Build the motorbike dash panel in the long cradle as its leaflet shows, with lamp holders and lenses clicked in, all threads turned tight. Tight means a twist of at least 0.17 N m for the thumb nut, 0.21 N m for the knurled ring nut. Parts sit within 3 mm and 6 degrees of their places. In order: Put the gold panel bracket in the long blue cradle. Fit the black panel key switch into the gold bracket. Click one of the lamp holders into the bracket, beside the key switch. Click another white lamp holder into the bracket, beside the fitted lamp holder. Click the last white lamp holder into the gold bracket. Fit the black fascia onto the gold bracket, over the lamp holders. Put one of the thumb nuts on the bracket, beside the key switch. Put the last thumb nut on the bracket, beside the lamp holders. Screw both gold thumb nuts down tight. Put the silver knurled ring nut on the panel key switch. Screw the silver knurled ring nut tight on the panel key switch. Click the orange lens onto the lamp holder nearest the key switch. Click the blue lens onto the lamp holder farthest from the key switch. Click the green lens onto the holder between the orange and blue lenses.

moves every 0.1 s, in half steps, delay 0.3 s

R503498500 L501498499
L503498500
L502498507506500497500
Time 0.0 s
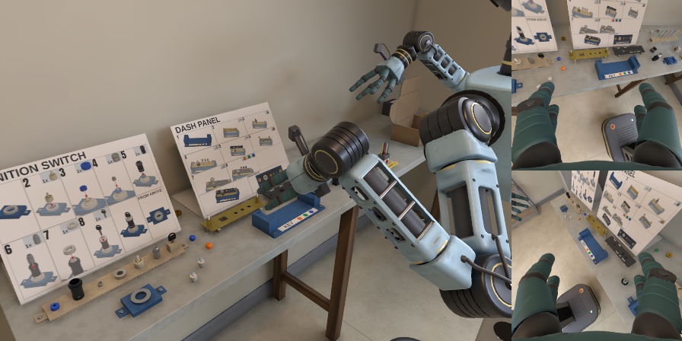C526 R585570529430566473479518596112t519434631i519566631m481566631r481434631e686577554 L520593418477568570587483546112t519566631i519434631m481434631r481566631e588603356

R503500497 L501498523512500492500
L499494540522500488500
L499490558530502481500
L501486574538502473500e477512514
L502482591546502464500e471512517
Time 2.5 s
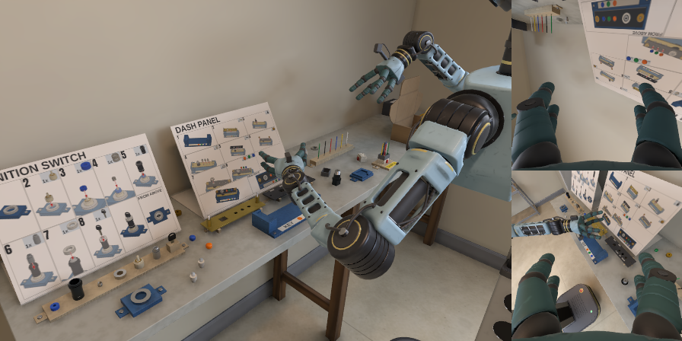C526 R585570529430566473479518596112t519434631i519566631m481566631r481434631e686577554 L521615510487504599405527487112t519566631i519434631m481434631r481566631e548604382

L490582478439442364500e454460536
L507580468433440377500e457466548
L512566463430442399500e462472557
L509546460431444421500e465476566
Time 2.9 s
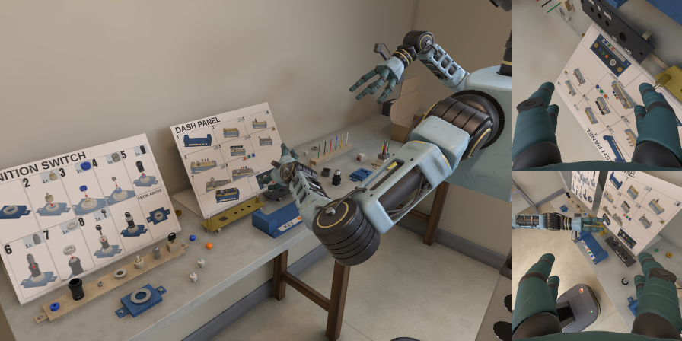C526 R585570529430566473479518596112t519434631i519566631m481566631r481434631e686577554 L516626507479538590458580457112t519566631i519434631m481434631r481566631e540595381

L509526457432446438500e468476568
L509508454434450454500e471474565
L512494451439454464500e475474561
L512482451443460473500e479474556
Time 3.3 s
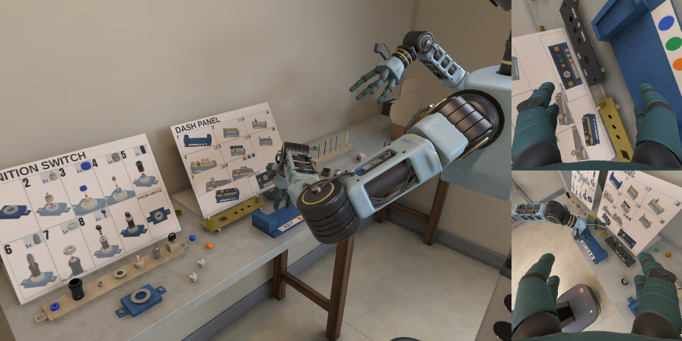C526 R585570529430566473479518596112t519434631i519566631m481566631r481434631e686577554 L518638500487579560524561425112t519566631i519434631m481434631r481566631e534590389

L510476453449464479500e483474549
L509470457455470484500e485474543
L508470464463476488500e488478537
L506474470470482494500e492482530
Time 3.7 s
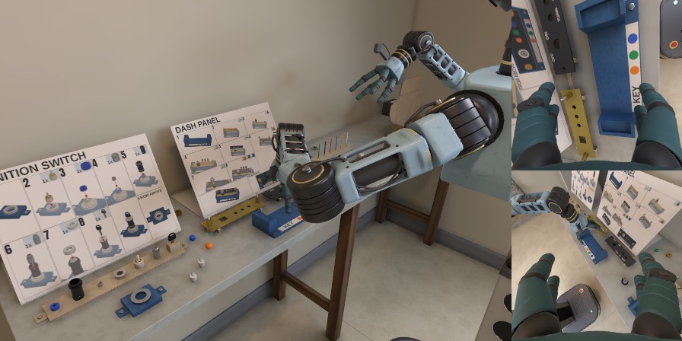C526 R585570529430566473479518596112t519434631i519566631m481566631r481434631e686577554 L519638491495596526555524420112t519566631i519434631m481434631r481566631e529585399

L504480477479486497500e494488524
L504486487486492498500e497492516
L501492493493496499500
hold
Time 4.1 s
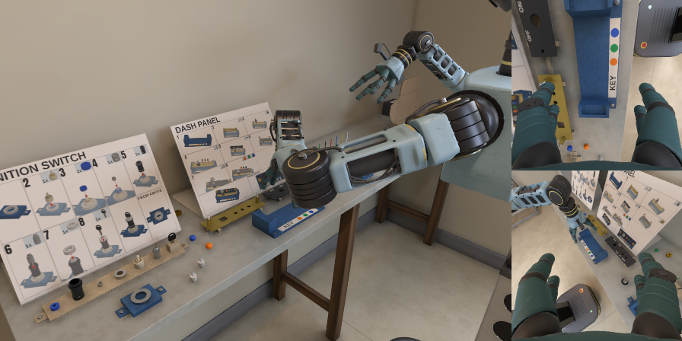C526 R585570529430566473479518596112t519434631i519566631m481566631r481434631e686577554 L521633484500600504567504426112t519566631i519434631m481434631r481566631e527581405

hold
hold
hold
hold
L504498498
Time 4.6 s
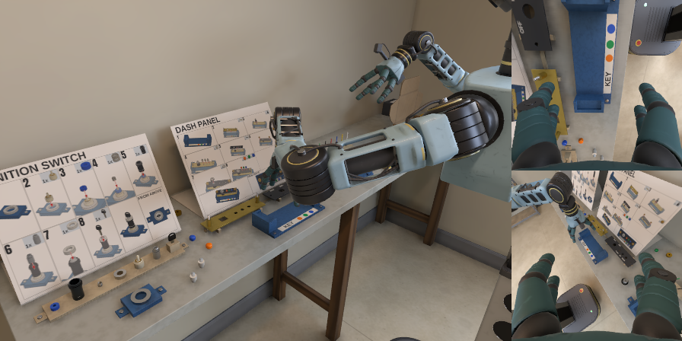C526 R585570529430566473479518596112t519434631i519566631m481566631r481434631e686577554 L521632483500600500569500428112t519566631i519434631m481434631r481566631e526580406

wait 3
B501501500
B506507500
B515519500
B525531501
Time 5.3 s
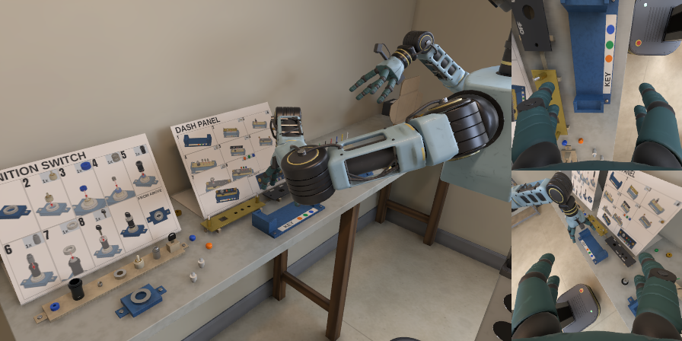C526 R585570529430566472479518596112t519434631i519566631m481566631r481434631e686577554 L521632483500600500569500428112t519566631i519434631m481434631r481566631e526580406

B532539501
B533540501
B528535501
B519524501
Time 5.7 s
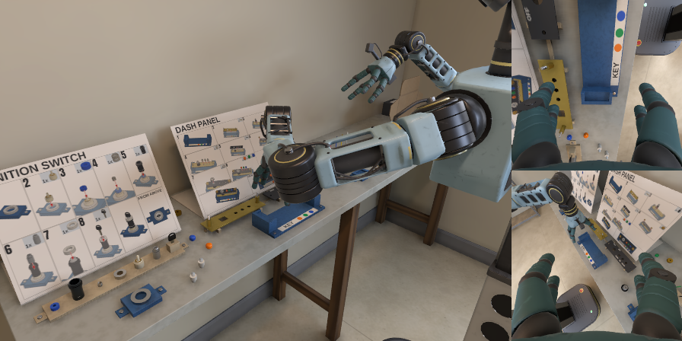C526 R575570528429565472479518596112t519434631i519566631m481566631r481434631e677577553 L511631482500600500569500428112t519566631i519434631m481434631r481566631e518580406

hold
hold
hold
hold
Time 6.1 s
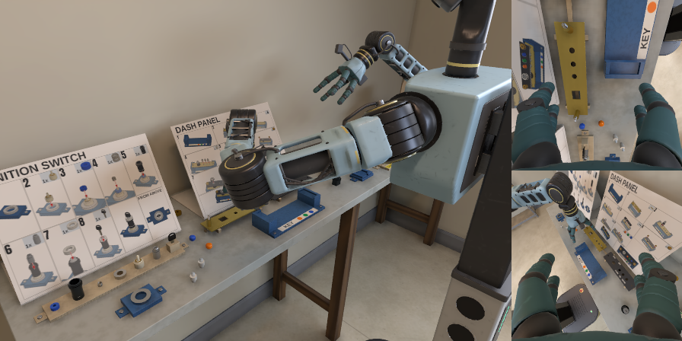C526 R555571526430566472479518596112t519434631i519566631m481566631r481434631e659577552 L492633480501600500569499428112t519566631i519434631m481434631r481566631e499580403

hold
hold
hold
hold
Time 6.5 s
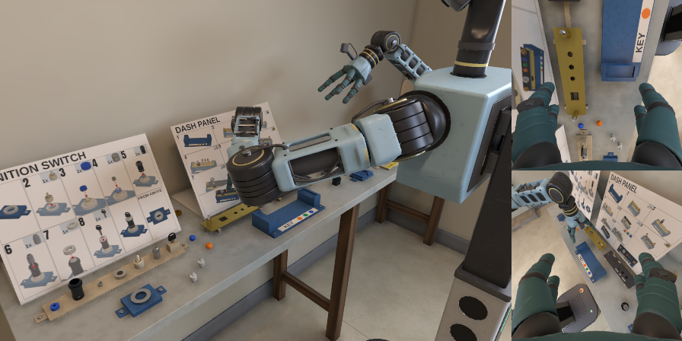C526 R559570526430565472479518596112t519434631i519566631m481566631r481434631e659577552 L495631480500600500569500428112t519566631i519434631m481434631r481566631e499580404

hold
hold
hold
hold
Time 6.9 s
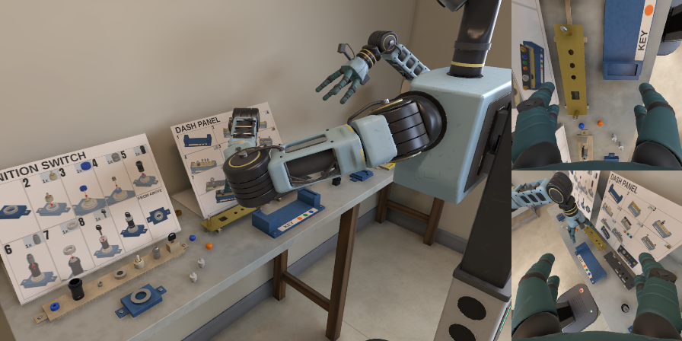C526 R557570526430566472479518596112t519434631i519566631m481566631r481434631e658577552 L493632480500600500569500428112t519566631i519434631m481434631r481566631e499580404

L499500501t500499500i500501500m500501500r500499500
L485504514t500488500i500512500m500512500r500488500
L469510531
L453516546t500489500i500511500m500511500r500489500
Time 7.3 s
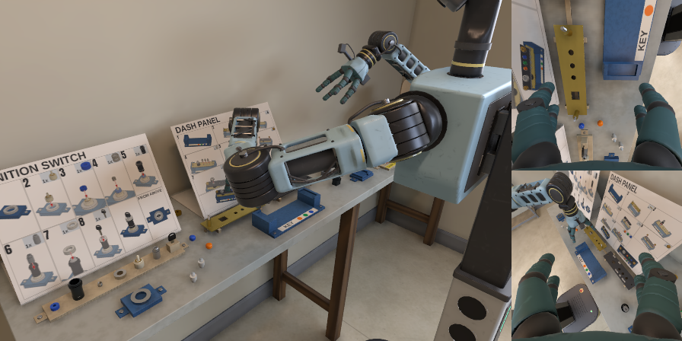C526 R557570526430566472479518596112t519434631i519566631m481566631r481434631e658577552 L493632480500600500569500428112t519566631i519434631m481434631r481566631e499580404

L449522551t500489500i500511500m500510500r500489500
L460528539t500489500i500511500m500511500r500489500
L476530524t500490500i500511500m500511500r500489500
L490524508t500496500i500506500m500507500r500493500
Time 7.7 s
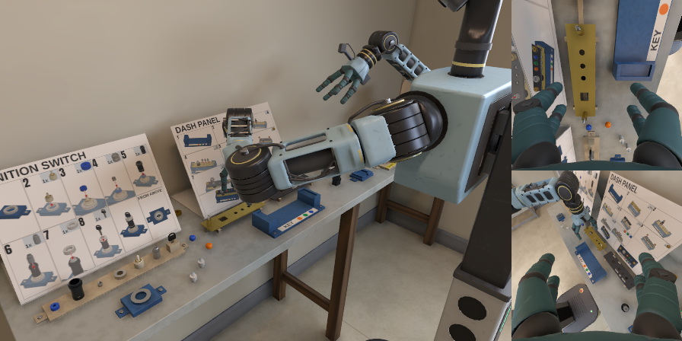C526 R558570526430566472479518596112t519434631i519566631m481566631r481434631e658577552 L489633484501600500569499428093t519554631i519445631m481445631r481555631e499580409

L499514501t500482498i500528497m500528497r500472497
Lt500495500i500507500m500507500r500493500
Lt500481497i500528494m500528494r500472494
Lt500508500i500489500m500489500r500511500
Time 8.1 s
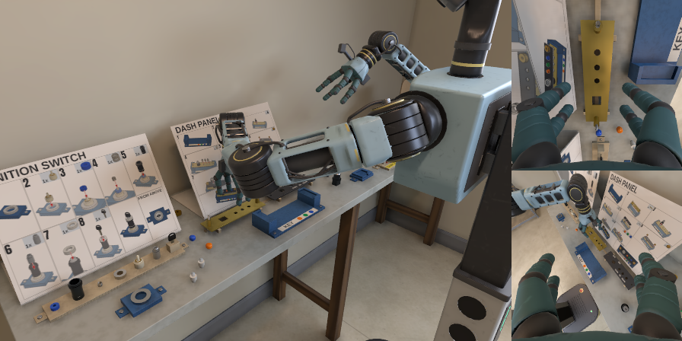C526 R557570526430566472479518596112t519434631i519566631m481566631r481434631e658577552 L483638490501600499569499428070t519543631i519456631m481456632r481543631e501582415

hold
hold
hold
hold
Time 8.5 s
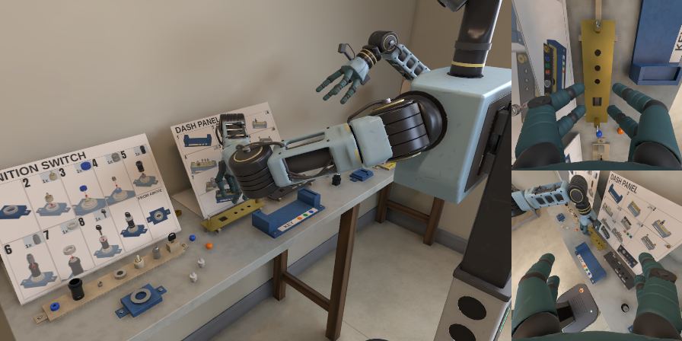C526 R557570526430566472479518596112t519434631i519566631m481566631r481434631e658577552 L483639490500600500569500428045t519533631i519472630m481472630r481528630e501582415

L500526497
L501552496
L503568497
L503564497
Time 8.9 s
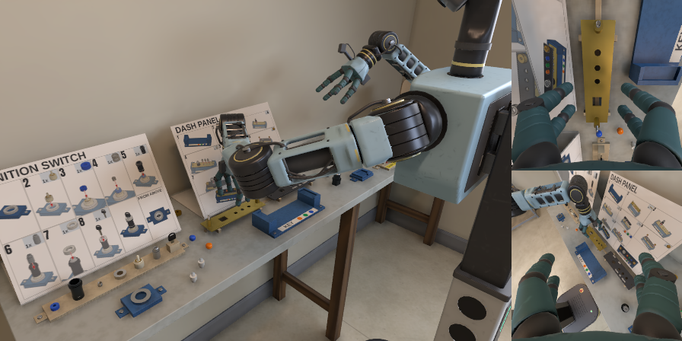C526 R557570526430566472479518596112t519434631i519566631m481566631r481434631e658577552 L483639490500600500569500428065t519541631i519459631m481459631r481540631e501582415

L501552499501502501500
L503542497
L503526497
L501512499
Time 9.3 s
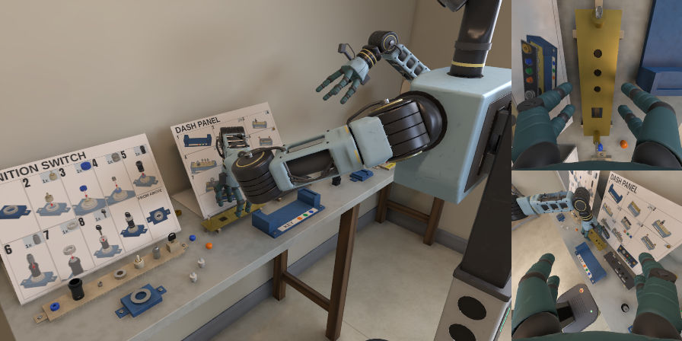C526 R557570526430566472479518596112t519434631i519566631m481566631r481434631e658577552 L483650490500600500569500428065t519541631i519459631m481459631r481541631e502585416

hold
hold
hold
hold
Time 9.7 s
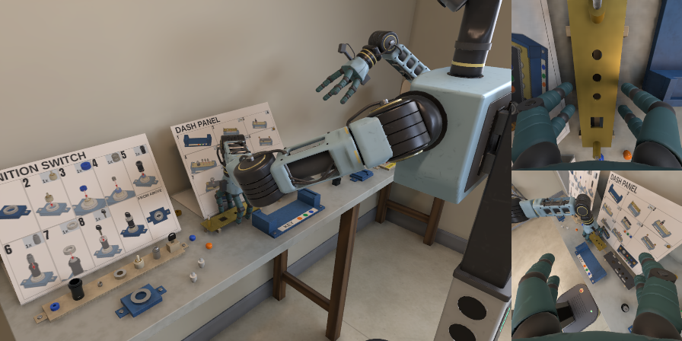C526 R557570526430566472479518596112t519434631i519566631m481566631r481434631e658577552 L484654490500600500569500427065t519541631i519459631m481459631r481541631e503587416

hold
Lt500488500i500512500m500512500r500488500
hold
Lt500496500i500504500m500504500r500497500
Lt500498499i500505499m500505499r500495499
Lt500492499i500514498m500513498r500487498
Lt500487498i500520496m500520496r500480496
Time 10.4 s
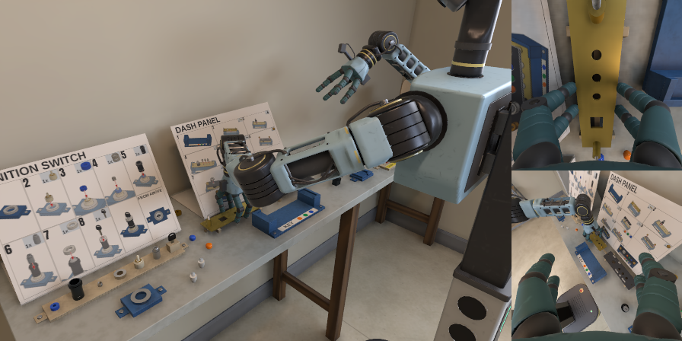C526 R557570526430566472479518596112t519434631i519566631m481566631r481434631e658577552 L483654490500600500569500427051t519534631i519466631m481466631r481534631e503587416

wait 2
L504482498t500489498i500519496
L507466498
L508452500
L514442499
L541420502e488476495
L568394505e486468495
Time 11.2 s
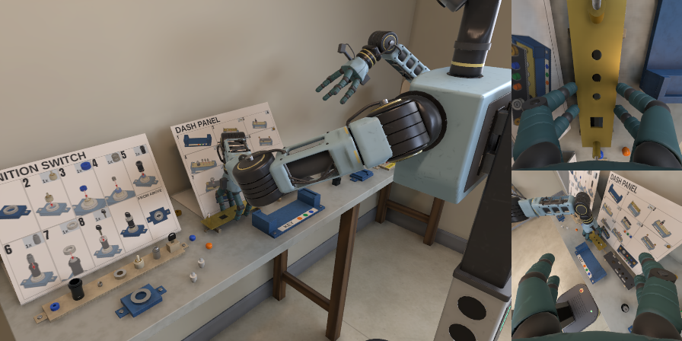C526 R557570526430566472479518596112t519434631i519566631m481566631r481434631e658577552 L484651490500600500569500427051t519533631i519466631m481467631r481533631e503587416

L587382505
L589386505499502499500
L575406503
L558430504
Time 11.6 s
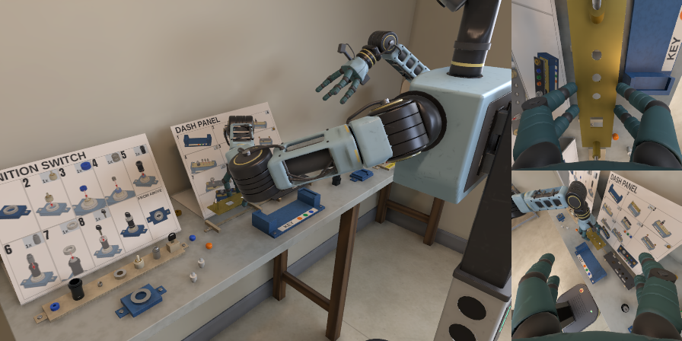C526 R557570526430566472479518596112t519434631i519566631m481566631r481434631e658577552 L489640490500600500569501427051t519533631i519466631m481467631r481533631e501583414

L533458503
hold
hold
L503496497500500500500
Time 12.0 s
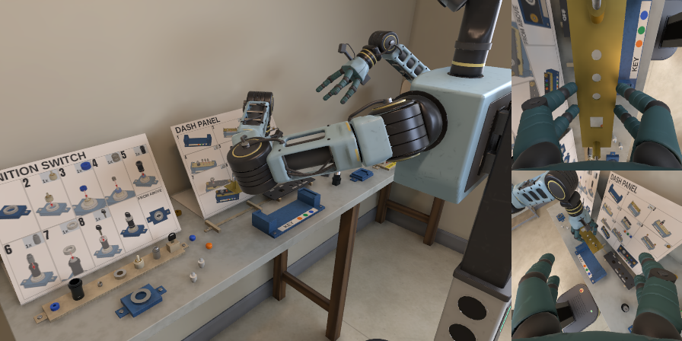C526 R558570526430566472479518596112t519434631i519566631m481566631r481434631e658577552 L503623491500600500568500427051t519533631i519466631m481467631r481533631e500579415

hold
hold
hold
R501492499e497494500 L501490499e500490503
R501480499e497482500 L501478499e500478503
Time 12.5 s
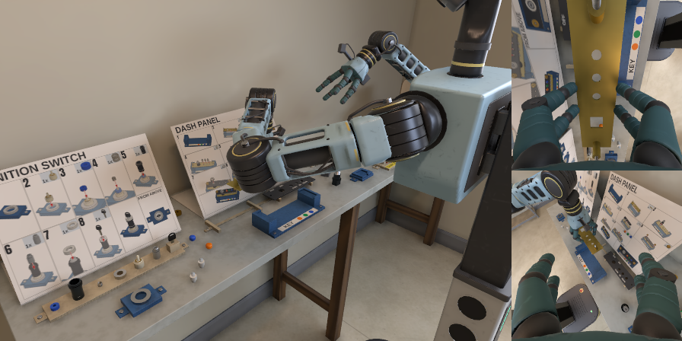C526 R557570526430566472479518596112t519434631i519566631m481566631r481434631e658577552 L504621491500600500568500427051t519533631i519466631m481467631r481533631e500579416

R503462497e497464500 L501460499e500460503
R503446497e497450500 L501446499e500450503
R503434497e493442502 L501432499e499440504
R503434497e493442502 L503432497e499442504
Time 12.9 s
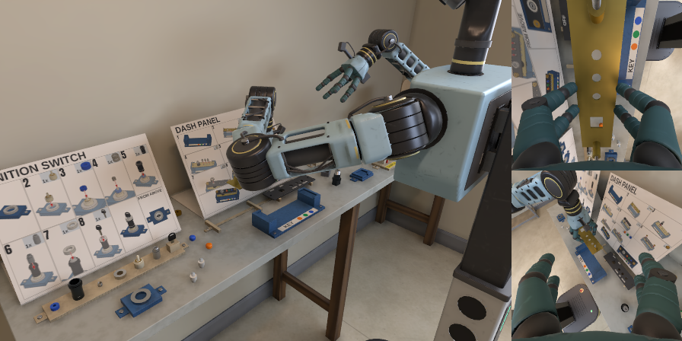C526 R557569527430566472479518596112t519434631i519566631m481566631r481434631e658576552 L504620491500600500568500427051t519533631i519466631m481467631r481533631e500578416

R503440497e493446502 L501436499e499444504
R501448499e497450500 L501446499e500450503
R501450499e499450499 L501448499e500450503
R501448499e499448499 L503446497e500448503
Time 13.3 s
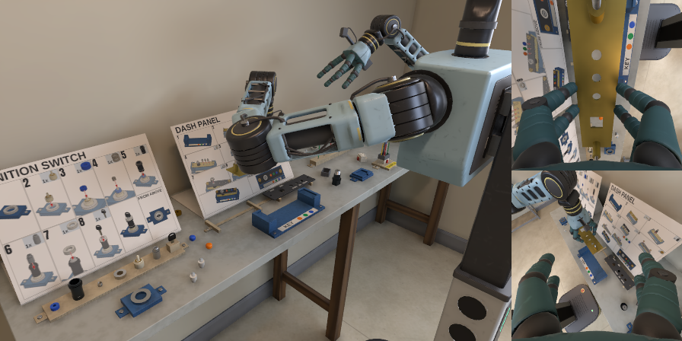C526 R557558526430566472479518596112t519434631i519566631m481566631r481434631e658567552 L504609491500600500568500427051t519533631i519466631m481467631r481533631e500568416

R503444497e497446500 L503442497e500446503
R503446497e497448500 L503446497e500448503
R503448497e497450500 L501446499e500448503
R503450497e499452499 L501448499e500450503
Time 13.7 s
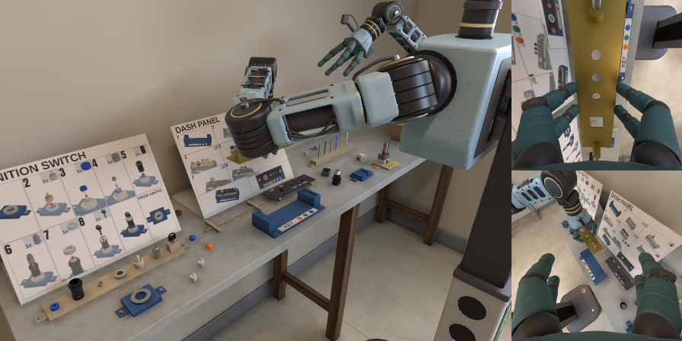C526 R557549526430566472479518596112t519434631i519566631m481566631r481434631e658558552 L504600492500600500568500427051t519533631i519466631m481467631r481533631e500560416

R501452499e500452500 L501450499e500450503
R503462497e504456498 L503460497e501454501
R503476497e504470498 L503476497e501470501
R503490497
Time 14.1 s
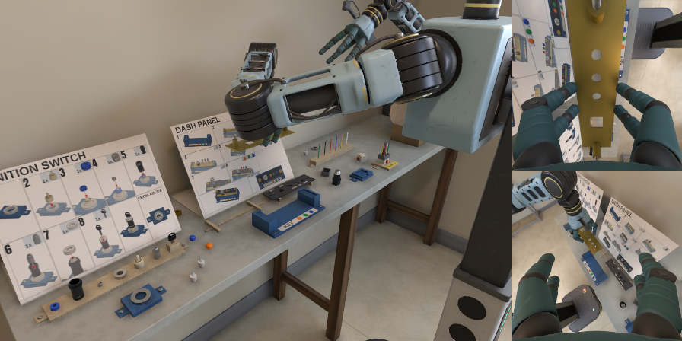C526 R557540526430566472479518596112t519434631i519566631m481566631r481434631e658549552 L504591492500600500568500427051t519533631i519466631m481467631r481533631e499551416

hold
hold
hold
L501494499
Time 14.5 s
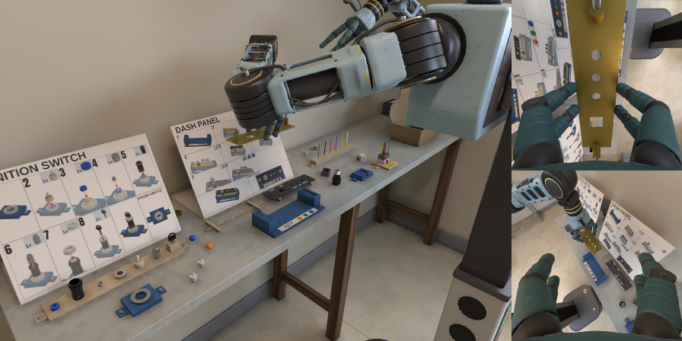C526 R558537526430566472479518596112t519434631i519566631m481566631r481434631e659543552 L504588491500600500568500427051t519533631i519466631m481467631r481533631e500545416

L503496497
L511516499
L523544499
L537578501
L547604499
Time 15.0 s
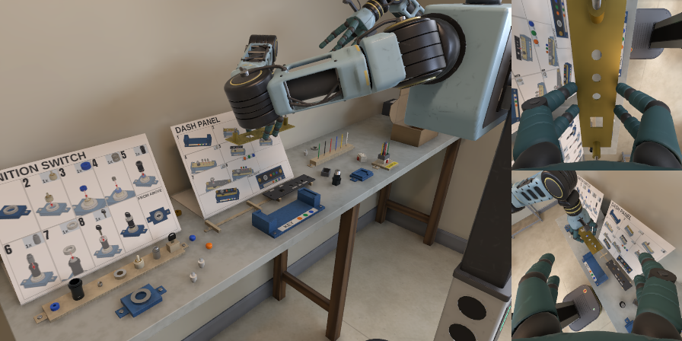C526 R557537526430566472479518596112t519434631i519566631m481566631r481434631e659543552 L504588492500600500568500427051t519533631i519466631m481467631r481533631e500545416

L552622502
L557632500
L558634501
L559634500e533550514
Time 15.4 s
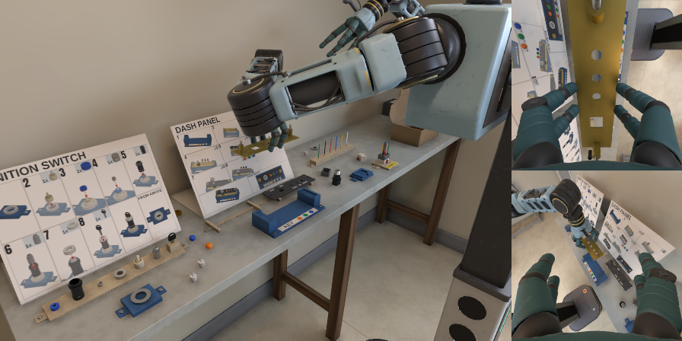C526 R557537526430566472479518596112t519434631i519566631m481566631r481434631e659543552 L509599492500600499568500427051t519533631i519466631m481466631r481533631e502550416

L555628501e535546518
L550618502e536542519
L537596501e532536515
L523574499e525526511
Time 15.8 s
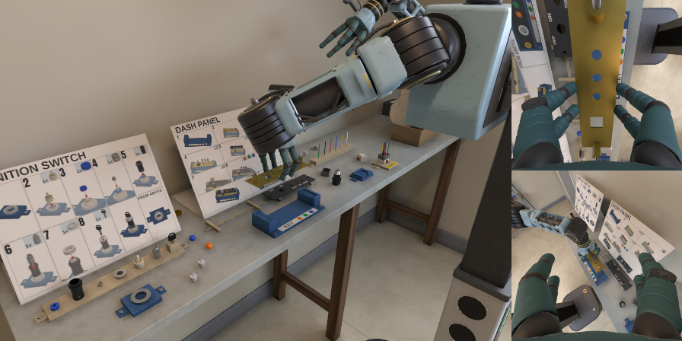C526 R557537526430566472479518596112t519434631i519566631m481566631r481434631e659543552 L518622493500600499568499427051t519533631i519466631m481466631r481533631e507559418

L511544497
L504522496
hold
hold
